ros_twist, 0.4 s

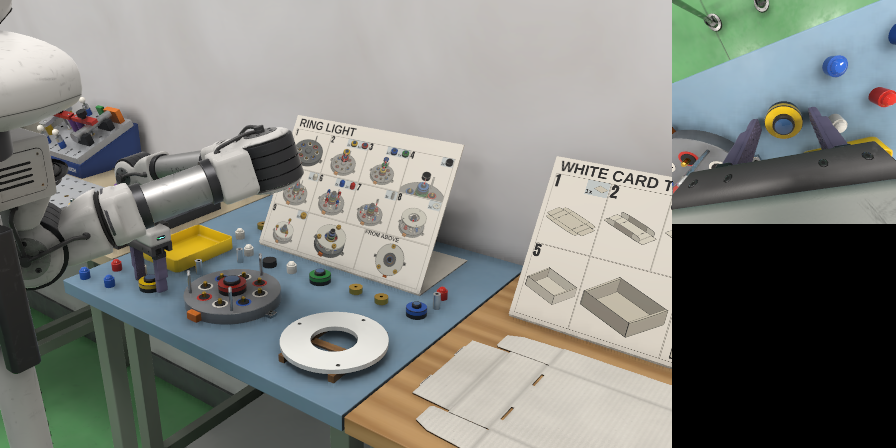R 553 173 18, 0 0 -100, 10 100 0, 67. Base. Camera -219 -927 668, 72 58 -38, 62 -78 -2

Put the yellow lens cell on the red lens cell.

twist: {linear: {x: -0.001, y: 0.001, z: -0.002}, angular: {x: 0.00, y: 0.00, z: 0.00}}
gripper: {position: 0.027}
cmd_vel: {linear: {x: 0.000, y: 0.000}, angular: {z: 0.000}}
